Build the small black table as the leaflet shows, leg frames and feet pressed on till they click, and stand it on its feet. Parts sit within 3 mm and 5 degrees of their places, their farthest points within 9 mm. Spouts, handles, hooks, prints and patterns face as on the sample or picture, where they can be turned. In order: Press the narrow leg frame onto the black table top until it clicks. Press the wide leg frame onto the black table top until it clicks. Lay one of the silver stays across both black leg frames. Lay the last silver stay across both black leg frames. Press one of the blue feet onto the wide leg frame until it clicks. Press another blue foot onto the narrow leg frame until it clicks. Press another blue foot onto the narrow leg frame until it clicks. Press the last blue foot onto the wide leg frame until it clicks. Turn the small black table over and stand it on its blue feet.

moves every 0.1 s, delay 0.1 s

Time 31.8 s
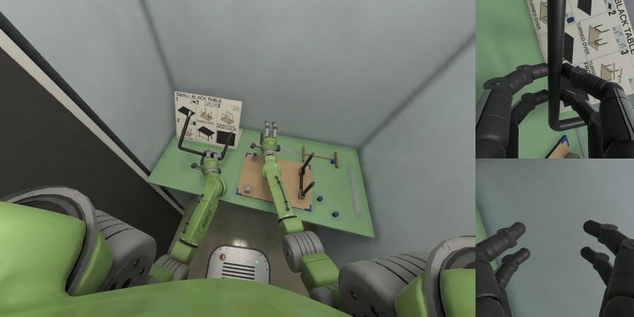C556 R538649396501502600510400501067t518458646i518542647m482542646r482459647e548635257 L463669369475537590545422544010t518512646i518487644m482487644r482513646e449644241

R492504503498483491500 L523491514514515497500
R493504500497482491500 L524492512513516497500
R494506498496482490500 L524493510511517497500
R495507497496483490500 L525494508509517496500
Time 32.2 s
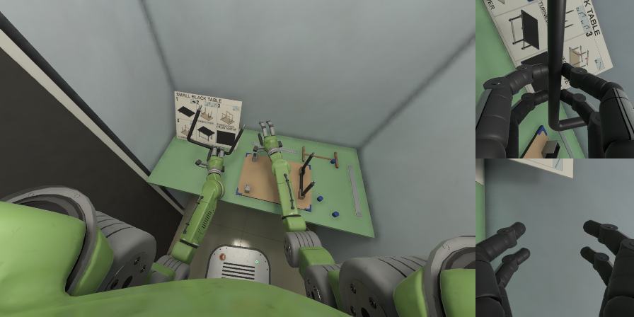C556 R534651397476506597495400505067t518458646i518542647m482542646r482459647e550641259 L473665375497518598548414518010t518512646i518487644m482487644r482512646e449645241

R496508495496483490500 L526495507508518496500
R497510494495483490500 L526497505506519496500
R498511493494484490500 L525498504505519496500
R499511492493484490500 L525499502504519497500
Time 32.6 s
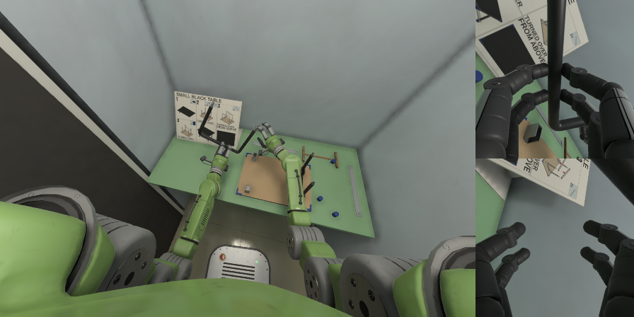C556 R531656396455517588479403508067t518458646i518542647m482542646r482459647e553639264 L485663379523507597544411496010t518512646i518487644m482487644r482512646e451646244

R500511490492484490500 L524500501502520497500
R502512489492484490500 L523501499500520497500t500469480i500537479m500536480r500459469
R504513488492485490500 L522503497499520497500
R505513488491485490500 L522504496498520498500
